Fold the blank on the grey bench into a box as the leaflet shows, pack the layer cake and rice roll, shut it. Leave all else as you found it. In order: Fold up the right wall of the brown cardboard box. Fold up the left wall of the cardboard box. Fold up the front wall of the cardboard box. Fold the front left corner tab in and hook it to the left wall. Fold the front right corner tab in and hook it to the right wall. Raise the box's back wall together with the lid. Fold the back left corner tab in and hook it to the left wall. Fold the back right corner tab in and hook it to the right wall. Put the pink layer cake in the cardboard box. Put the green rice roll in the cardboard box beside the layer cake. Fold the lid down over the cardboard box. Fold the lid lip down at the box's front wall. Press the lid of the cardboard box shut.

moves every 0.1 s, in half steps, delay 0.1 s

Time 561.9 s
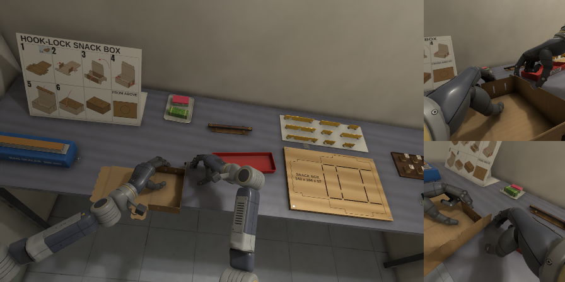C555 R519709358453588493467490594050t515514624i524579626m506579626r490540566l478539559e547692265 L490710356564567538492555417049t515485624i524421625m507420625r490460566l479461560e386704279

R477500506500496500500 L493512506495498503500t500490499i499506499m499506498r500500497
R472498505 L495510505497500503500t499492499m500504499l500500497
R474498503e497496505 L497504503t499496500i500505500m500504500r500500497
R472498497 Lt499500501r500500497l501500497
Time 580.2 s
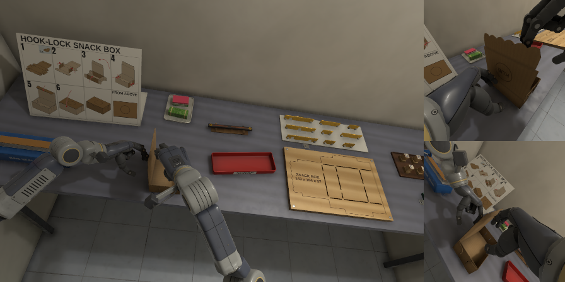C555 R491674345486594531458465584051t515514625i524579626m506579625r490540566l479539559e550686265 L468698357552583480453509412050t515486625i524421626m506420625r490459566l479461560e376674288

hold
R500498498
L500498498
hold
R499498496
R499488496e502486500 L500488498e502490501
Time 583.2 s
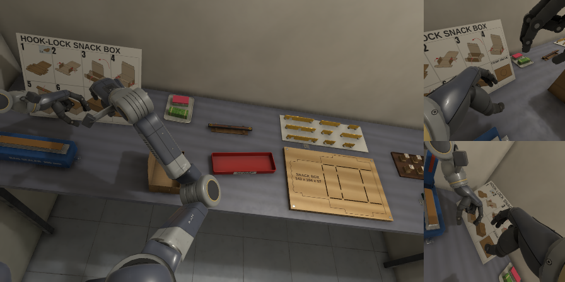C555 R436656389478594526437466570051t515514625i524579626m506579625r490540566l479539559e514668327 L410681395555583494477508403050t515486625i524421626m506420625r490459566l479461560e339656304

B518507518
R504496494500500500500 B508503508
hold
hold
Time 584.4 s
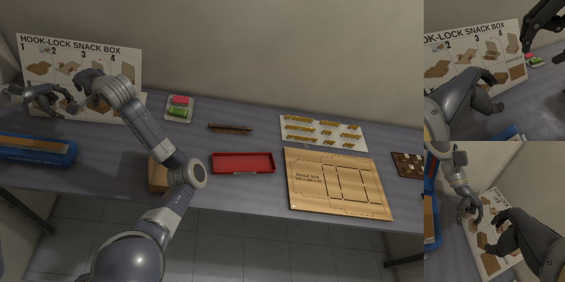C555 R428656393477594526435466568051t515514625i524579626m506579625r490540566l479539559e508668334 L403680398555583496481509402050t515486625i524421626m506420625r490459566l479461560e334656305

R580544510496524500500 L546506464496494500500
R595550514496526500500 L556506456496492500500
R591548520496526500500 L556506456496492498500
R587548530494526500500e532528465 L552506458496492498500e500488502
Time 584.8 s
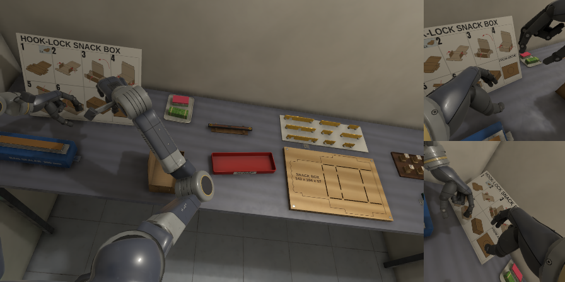C555 R447666397482595527449468580051t515514625i524579626m506580625r490540566l479539559e516677326 L414682390556583497486506401050t515486625i524421626m506420625r490459566l479461560e333656304

R583548536494526500500e527522469 L552508458494492498500e502484504
R582546542496524500500e519520475 L552506458494492500500
R580546548496522500500e511516482 L554506458496492500500
R578544555496522498500e506508490 L552506458496492498500
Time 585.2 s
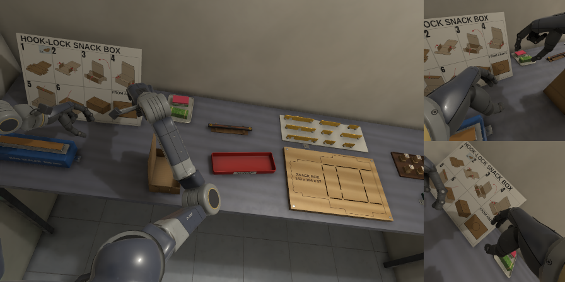C555 R468678408487596525466472590051t515514625i524579626m506580625r490540566l479539559e521681320 L427684380557582498493502400050t515486625i524421626m506420625r490459566l479461560e334652305

R575542559498522498500e502502496 L552506458494494498500
R569540563498522500500e498496504 L550508458494494500500
R567538565498522500500 L550506460496492500500
R561534569498520500500 L548506462496492498500
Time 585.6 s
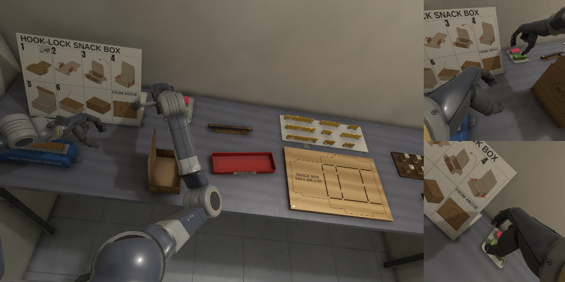C555 R482687420491597525480474594051t515514625i524579626m506580625r490540566l479539559e521681320 L437686372557582498498499400050t515486625i524421626m506420625r490459566l479461560e338651308

R557530573498518500500 L546506462496494498500
R553528576498518498500 L544506462496494500500
R549524576498518498500 L544504464496494500500
R541520570500516500500 L537504468496494498500e527496515
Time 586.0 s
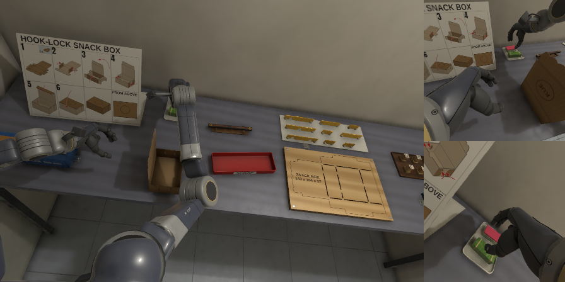C555 R496695439495597522494477597051t515514625i524579626m506580625r490540566l479539559e516674328 L448687364558581498503495400050t515486625i524421626m506420625r490459566l479461560e344652312

R531514561500514500500 L531504473496496498500e525496513
R520508545500510498500 L523502481498496500500
R511504527502506498500 L515502485
R504500510502504500500
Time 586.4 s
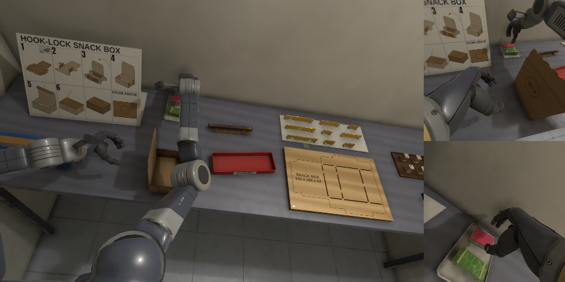C555 R500698448496597522500478597051t515514625i524579626m506580625r490540566l479539559e510667334 L453688361559581498506494400050t515486625i524421626m506420625r490459566l479461560e348651314

hold
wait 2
R498498498
hold
hold
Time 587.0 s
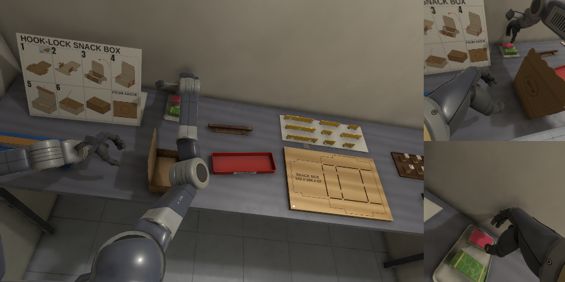C555 R500697448496597523501477597051t515514625i524579626m506580625r490540566l479539559e509667334 L452688361559581498506494400050t515486625i524421626m506420625r490459566l479461560e348651314

hold
hold
R496520498500504500500
R494544498500506500500
R494548498
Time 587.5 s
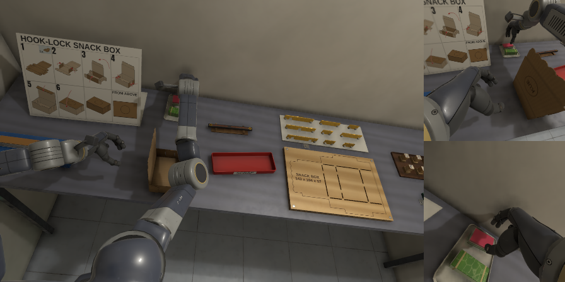C555 R500702448497597523503478597051t515514625i524579626m506580625r490540566l479539559e508668334 L452688360559581498506494400050t515486625i524421626m506420625r490459566l479461560e348651314

R496536498
R498530498
R498530496
R498518496
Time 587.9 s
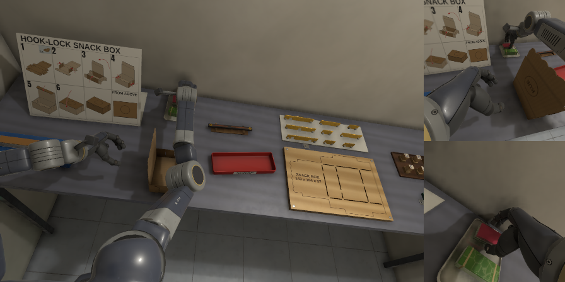C555 R500710449497597523504477597051t515514625i524579626m506580625r490540566l479539559e507671333 L452688360559581498506494400050t515486625i524421626m506420625r490459566l479461560e348651314

hold
hold
Rt500504500i500495500m500496500
Rt500510500m500495500
Ri500494500m500495500
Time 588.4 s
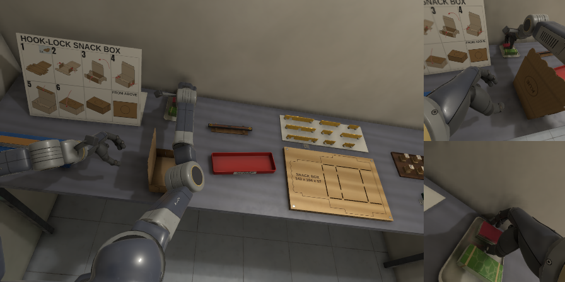C555 R500711448497597522504478597047t515515624i524577626m506578625r490540566l479539559e507671333 L452688360559581498506494400050t515486625i524421626m506420625r490459566l479461560e348651314

Rt500504500i500494500m500495500
Rt500503500m500495500
Ri500498500m500499500r500500499
Ri500499500m500499500r500500498l500500499
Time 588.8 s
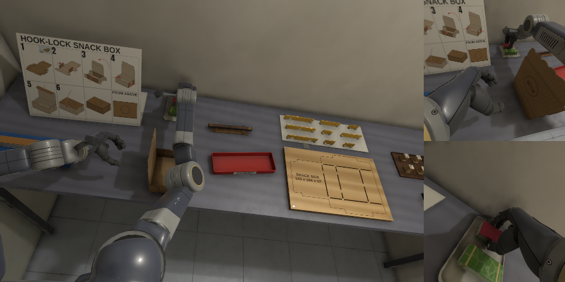C555 R500711449497597523504478597034t515522625i524571626m506572625r490540566l479539559e507671333 L452688361559581498506494400050t515486625i524421626m506420625r490459566l479461560e348651314

Rt500503499i500498499l500500498
hold
Rm500498500r500500499
Rt500502500
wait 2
R498496496
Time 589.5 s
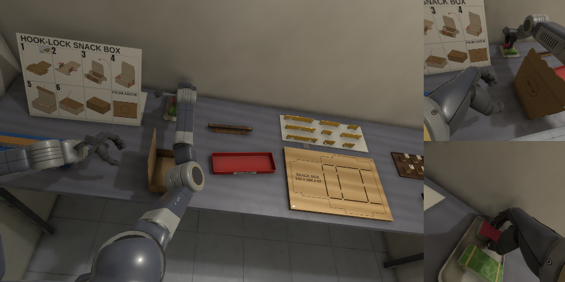C555 R500711449497597523503477597031t515524624i524570625m506571625r490540564l478539558e507671333 L452688360559581498506494400050t515486625i524421626m506420625r490459566l479461560e348651314

hold
R498496496
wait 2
R498484496
R498468496
R498448496
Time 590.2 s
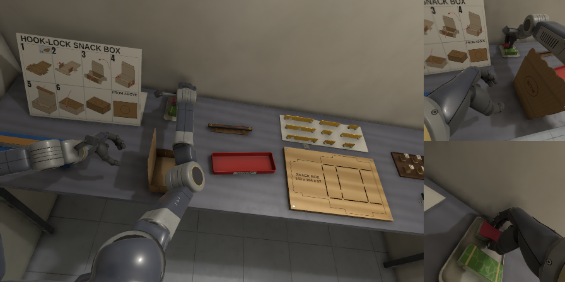C555 R500709448497597522503478597031t515524624i524570625m506571625r490540564l478539558e507671333 L452688361559581498506494400050t515486625i524421626m506420625r490459566l479461560e348651314

R498436496500502500500e510470508
R498432494
R499436488
R499452466502500500500
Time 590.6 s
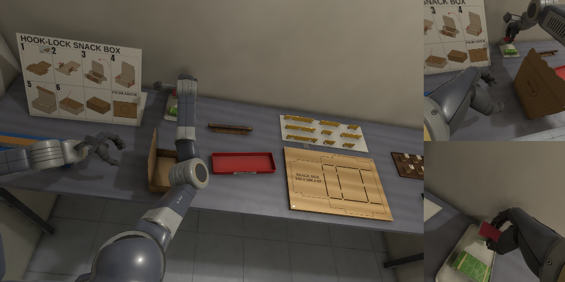C555 R499696448497597523504477597031t515524624i524570625m506571625r490540564l478539558e510666334 L452688360559581498506494400050t515486625i524421626m506420625r490459566l479461560e348651314

R503470438
R506486412504500500500
R506494398
R505500392504500500500e543564428
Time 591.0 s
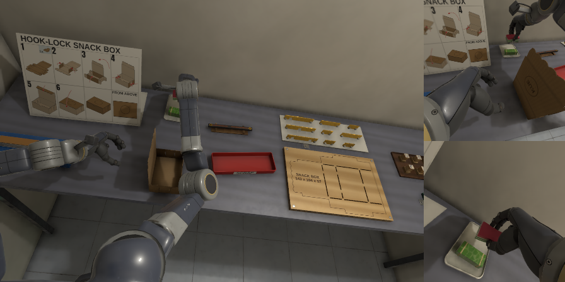C555 R501690434498597525505475597031t515524624i524570625m506571626r490540564l478539558e521678322 L453688361559581498506494400050t515486625i524421626m506420625r490459566l479461560e348651314

R503500392504500498500e535560425
R505502390504500498500e525558425
R505502392504500500500e515554425
R505502394504500500500e507550424 L498498498
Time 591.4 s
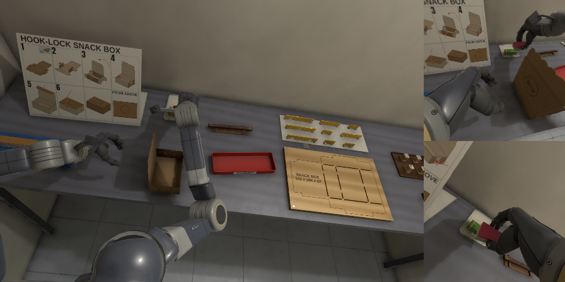C555 R502691411499596530505471595031t515524624i524570625m506571625r490540564l478539558e527691305 L452688360559581498506494400050t515486625i524421626m506420625r490459566l479461560e348651314

R505500396
R504502398502500500500
R504502402504500500500
R504500406e479542431
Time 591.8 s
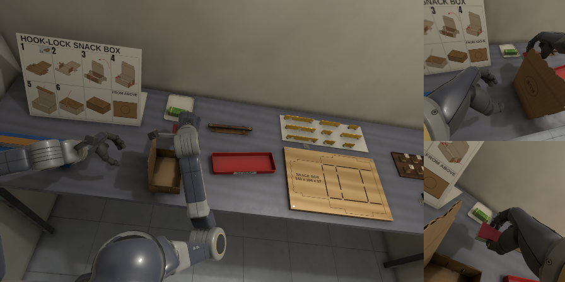C555 R504691386499594533506467594031t515524624i524570625m506571625r490540564l478539558e525702289 L452688360559581498506494400050t515486625i524421626m506420625r490459566l479461560e348651314

R504500410502500500500e477536433
R506500420502500500500e471532439
R503500432502500500500e466528448
R500500450
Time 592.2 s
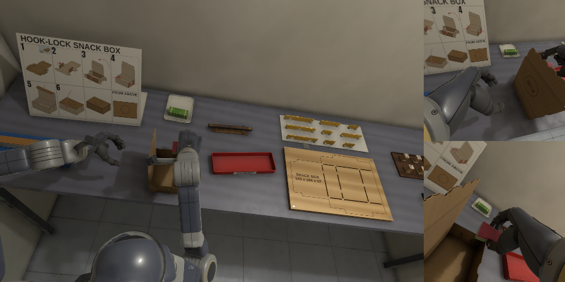C555 R505691371499593536506465593031t515524624i524570625m506571625r490540564l478539558e518709275 L452688360559581498506494400050t515486625i524421626m506420625r490459566l479461560e348651314

R499500468
R501500484
hold
hold
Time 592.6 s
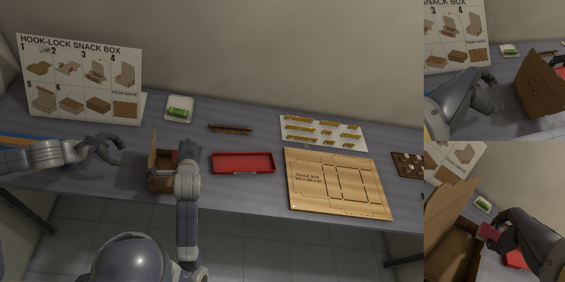C555 R505691365498593536506465593031t515524624i524570625m506571625r490540564l478539558e515711272 L452688361559581498506494400050t515486625i524421626m506420625r490459566l479461560e348651314

hold
hold
hold
R498500498
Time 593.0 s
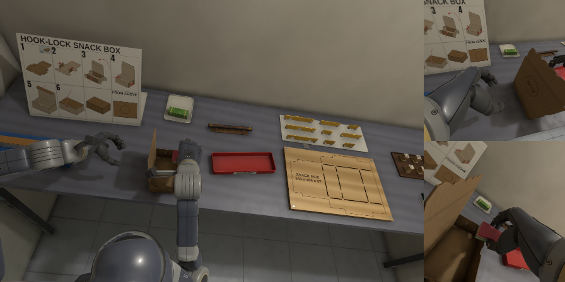C555 R505691365499594535506465593031t515524624i524570625m506571625r490540564l478539558e516711272 L452688361559581498506494400050t515486625i524421626m506420625r490459566l479461560e348651314

hold
R500498498502500500500
hold
hold
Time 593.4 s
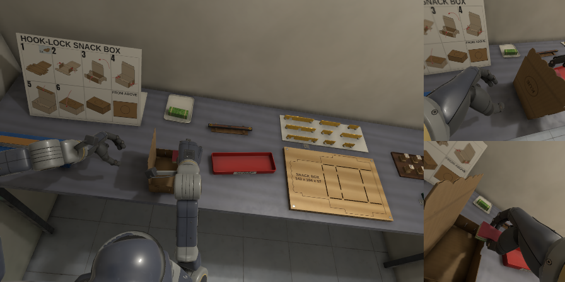C555 R505692365498593536506464593031t515524624i524570625m506571625r490540564l478539558e515711272 L452688360559581498506494400050t515486625i524421626m506420625r490459566l479461560e348651314

R466498501
R434500505
R432508505
R448520502e478510501
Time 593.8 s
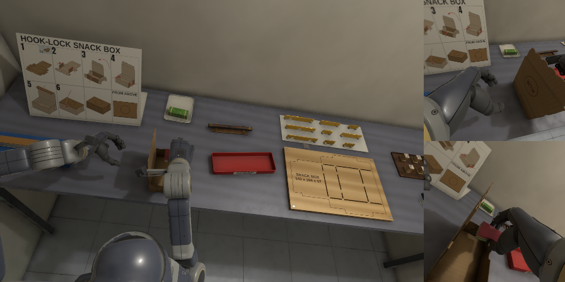C555 R495692366498593536506464593031t515524624i524570625m506571626r490540564l478539558e512712275 L452688361559581498506494400050t515486625i524421626m506420625r490459566l479461560e348651314

R472536499
R492550498
R498556498
R498552498
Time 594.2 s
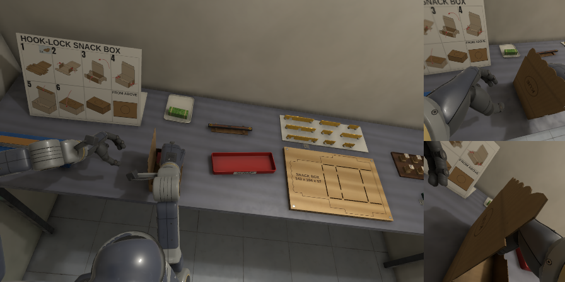C555 R492703367498593536506464593031t515524624i524570625m506571625r490540564l478539558e498717267 L452688360559581498506494400050t515486625i524421626m506420625r490459566l479461560e348651314

R498544498e405512476
R498532498e423504485
R498518498
hold
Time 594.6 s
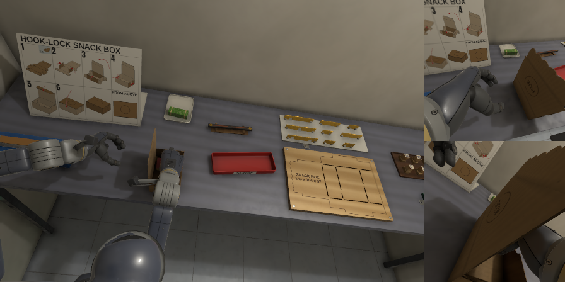C555 R491710367498593536506464593031t515524624i524570625m506571625r490540564l478539558e482719263 L452688361559581498506494400050t515486625i524421626m506420625r490459566l479461560e348651314

hold
hold
hold
R500496496
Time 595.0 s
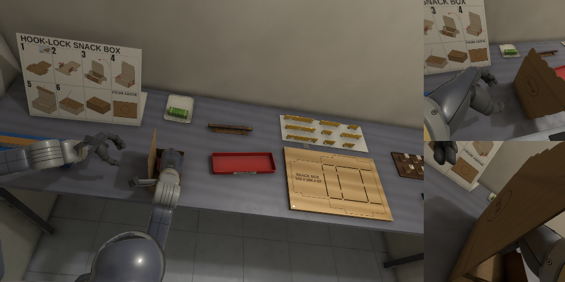C555 R491710367498593536506464593031t515524624i524570625m506571625r490540564l478539558e482719263 L452688360559581498506494400050t515486625i524421626m506420625r490459566l479461560e348651314

Rt500501500i500501501m500501500
R500496494t500497500i500504501m500503500r500500501l500500501
R498490494t500495500i500505500m500505500r500500502l500500502
R498468496t500495500i500505500
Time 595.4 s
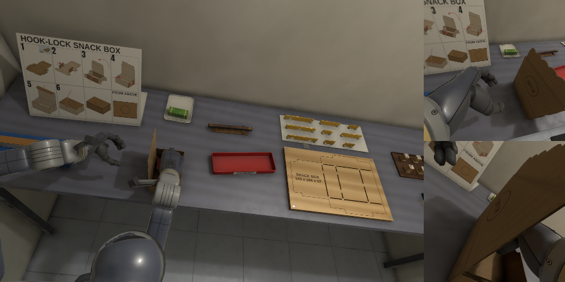C555 R491709366498593536506464593037t515521625i524573626m506574626r490540565l478539558e482719263 L452688360559581498506494400050t515486625i524421626m506420625r490459566l479461560e348651314

R500444498t500496500i500503500e609492535
R500434498t500498500e618480549
R502434496498500500500
R508448490492500500500
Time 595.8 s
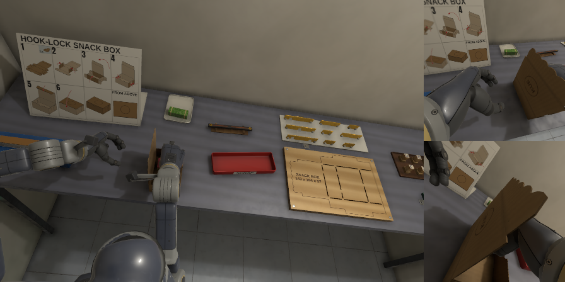C555 R492695366499594535506465594043t515518625i524576626m506576626r490540566l478539559e506715272 L452688361559581498506494400050t515486625i524421626m506420625r490459566l479461560e348651314

R515464483484500501500
R523484475474500501500
R531498469468500503500
R535502468466498503500
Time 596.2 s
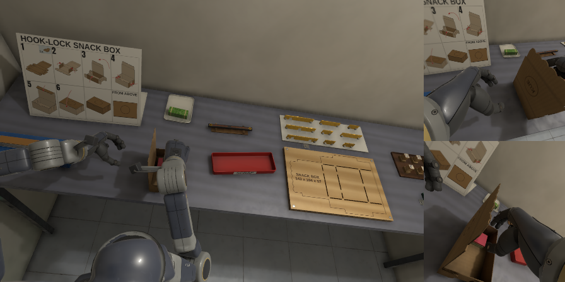C555 R497692361498598519506482598043t515518625i524576626m506576626r490540566l478539559e520707282 L452688361559581498506494400050t515486625i524421626m506420625r490459566l479461560e348651314

R535504472466498503500
R529504489470500501500
R520504511476502501500
R508504544486504501500e522466543
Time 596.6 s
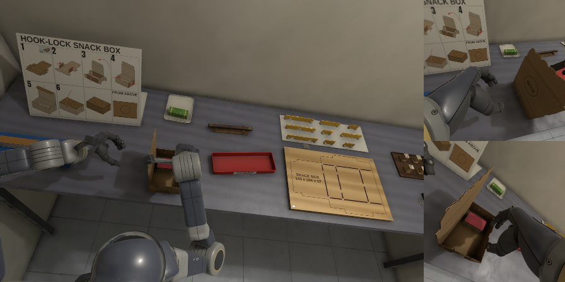C555 R503693358496600496506504600043t515518625i524576626m506576626r490540566l478539559e527700289 L452688360559581498506494400050t515486625i524421626m506420625r490459566l479461560e348651314

R499504572494504500500
R492504590
R490504598500504500500
R490504600502506500500
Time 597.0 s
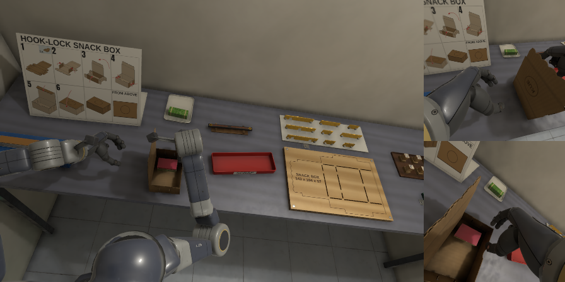C555 R503695376495600492509508599043t515518625i524576626m506576626r490540566l478539559e529693301 L452688361559581498506494400050t515486625i524421626m506420625r490459566l479461560e348651314

R490504600e489462558
R492504600504504498500e487460558
R492504598502506498500e479460559
R490504598e473460559
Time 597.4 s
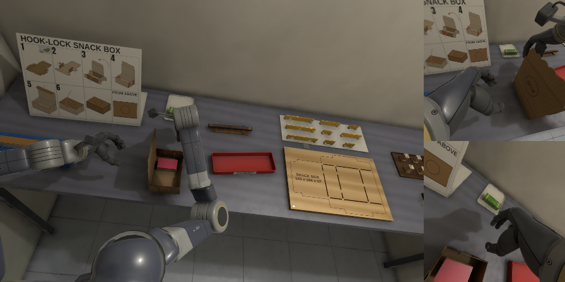C555 R501696398495600492512508599043t515518625i524576626m506576626r490540566l478539559e525684315 L452688360559581498506494400050t515486625i524421626m506420625r490459566l479461560e348651314

R490504596504504500500e467458559
R490504594504504500500e464456554
R492502590504504498500
R492502582504504498500
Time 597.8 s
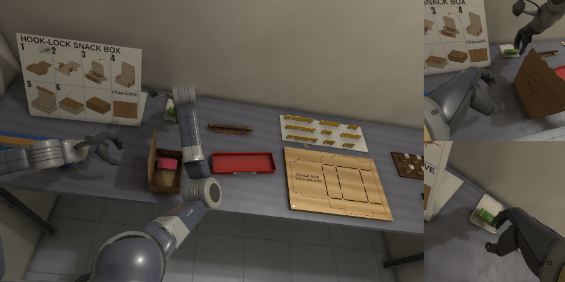C555 R499697419495600493515508599043t515518625i524576626m506576626r490540566l478539559e518673327 L452688361559581498506494400050t515486625i524421626m506420625r490459566l479461560e348651314

R493504568
R496502548502502498500
R499500530
R499500514
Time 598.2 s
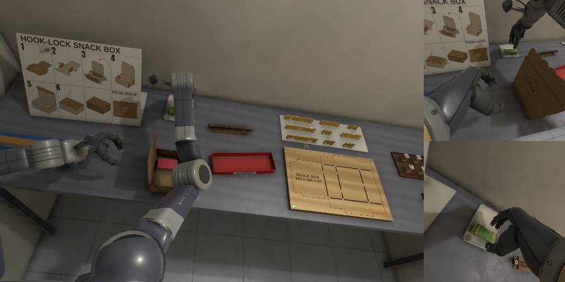C555 R498698431495600493517508598043t515518625i524576626m506576626r490540566l478539559e510666334 L452688361559581498506494400050t515486625i524421626m506420625r490459566l479461560e348651314

hold
hold
hold
hold
R500522496t500501500i500499500m500499500
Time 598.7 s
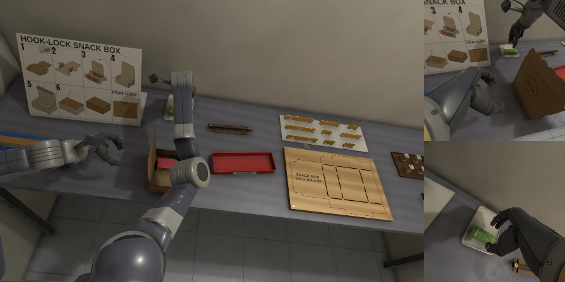C555 R498698432496600494517507598043t515518625i524576626m506576626r490540566l478539559e510666334 L452688360559581498506494400050t515486625i524421626m506420625r490459566l479461560e348651314

R500544498
R500546498
R498536498
R498532496
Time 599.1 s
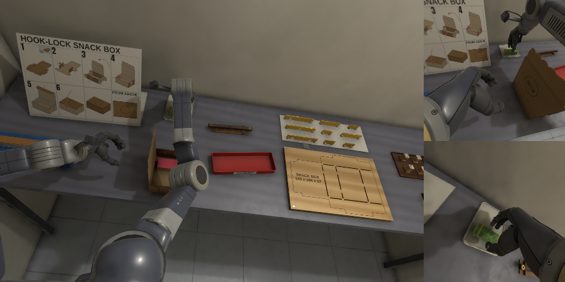C555 R498707432496600494517507598041t515519625i524575626m506575626r490540566l478539559e509670333 L452688361559581498506494400050t515486625i524421626m506420625r490459566l479461560e348651314

R498530496
R498518498
hold
hold
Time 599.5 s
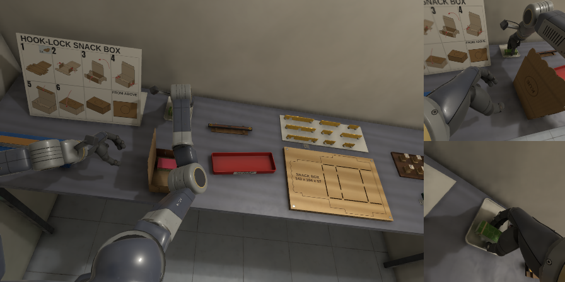C555 R498712432496600494517507598041t515519625i524575626m506575626r490540566l478539559e509672332 L452688361559581498506494400050t515486625i524421626m506420625r490459566l479461560e348651314

hold
hold
hold
R498496496
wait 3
Rt500505500i500494500m500495500
hold
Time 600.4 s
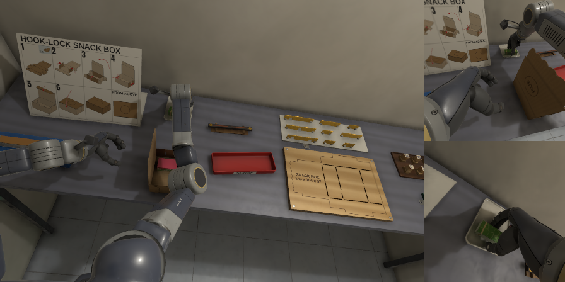C555 R498711431496600494517507598041t515519625i524575626m506575626r490540566l478539559e509672332 L452688361559581498506494400050t515486625i524421626m506420625r490459566l479461560e348651314

Rt500505500i500494500m500494500
Rt500505500i500495500m500494500
Rt500505500m500496500
Rt500502499i499497499m500499499
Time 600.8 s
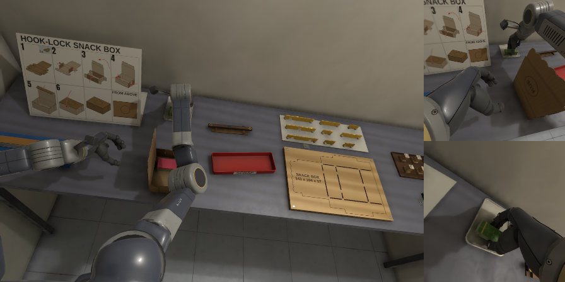C555 R498712431496600494517507598028t515524625i524568626m506568626r490540566l478539559e509672332 L452688361559581498506494400050t515486625i524421626m506420625r490459566l479461560e348651314

Rt500503499i499496499m500498499r500500499l501500499
Rr500500498
Rl501501498
hold
hold
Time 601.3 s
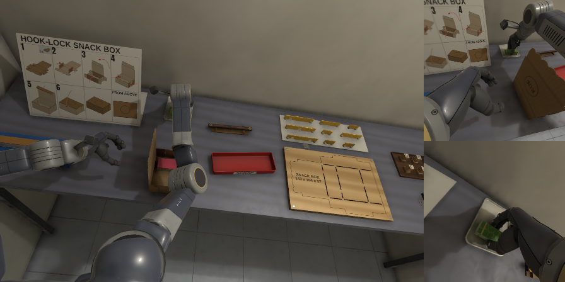C555 R498712431496600494517507598026t515525624i524566625m506566625r490540564l479540558e509672332 L452688361559581498506494400050t515486625i524421626m506420625r490459566l479461560e348651314

R498494498
R500484498
R500472496
R498454496
R498440498
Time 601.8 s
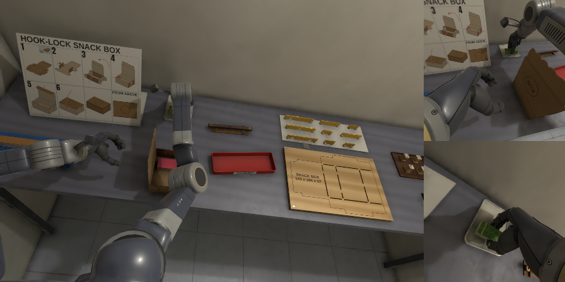C555 R498708431496600494517507598026t515525624i524565625m506566625r490540564l479540557e509670333 L452688361559581498506494400050t515486625i524421626m506420625r490459566l479461560e348651314

R498434496e505464512
R498436492
R501450472
R502466448500498502500
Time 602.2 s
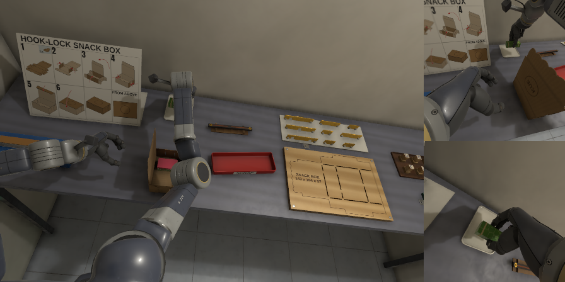C555 R498695430496600494517507598026t515525624i524565625m506566625r490540564l479540557e512665333 L452688361559581498506494400050t515486625i524421626m506420625r490459566l479461560e348651314

R505484422
R506494404500496500500
R506500398e545552444
R507502396498496500500
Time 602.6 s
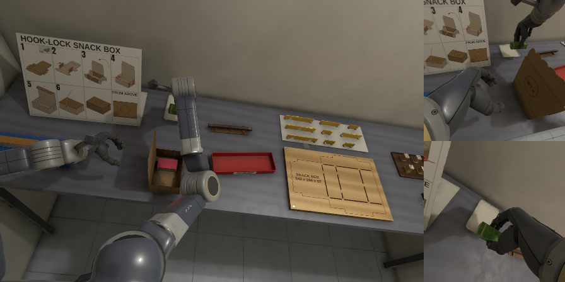C555 R499692413496600495515506599026t515525624i524565625m506566625r490540564l479540557e522676323 L452688360559581498505494400050t515486625i524421626m506420625r490459566l479461560e348651314

R507502396498494500500
R507502396498494500500
R506502398
R506502400498496500500e517536443
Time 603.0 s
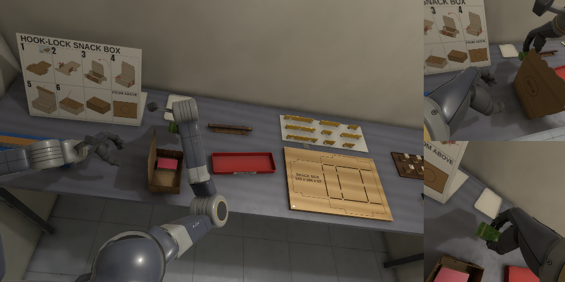C555 R501692391496600495512506599026t515525624i524565625m506566625r490540564l479540557e527687310 L452688361559581498506494400050t515486625i524421626m506420625r490459566l479461560e348651314

R506502402498494500500e515532443
R506502406e508532444
R504502410498496502500e502532448
R504502414498496502500e500530450
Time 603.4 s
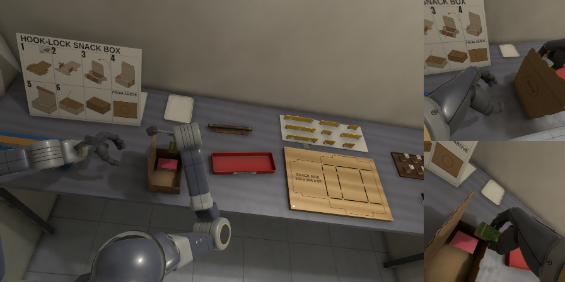C555 R503693368496600494509506599026t515525624i524565625m506566625r490540564l479540557e529694297 L452688360559581498506494400050t515486625i524421626m506420625r490459566l479461560e348651314

R505502424498496500500e504520452
R503500434498496500500e516506455
R502500452e520496463
R501500470e515496477
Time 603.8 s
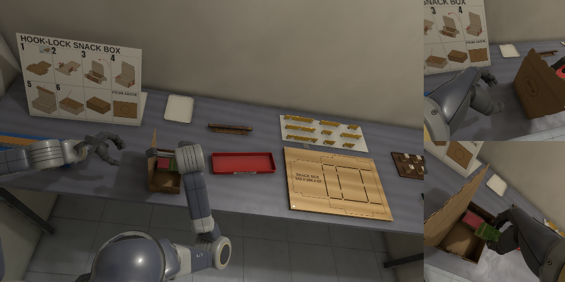C555 R504693355496600494506506600026t515525624i524565625m506566625r490540564l479540557e532697286 L452688360559581498506494400050t515486625i524421626m506420625r490459566l479461560e348651314

R499498486e506496490
R498498494e502498498
hold
hold
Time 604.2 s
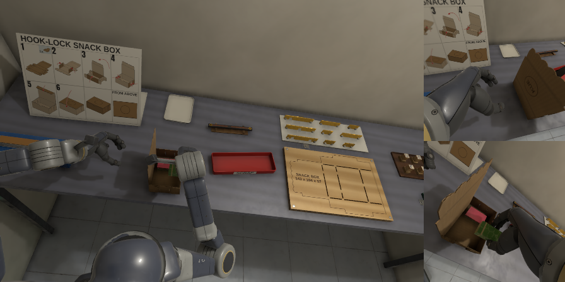C555 R504693353496600493506507600026t515525624i524565625m506566625r490540564l479540557e533697285 L452688361559581498506494400050t515486625i524421626m506420625r490459566l479461560e348651314

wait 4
R500500498
hold
R498498498
hold
R480498499e508492506
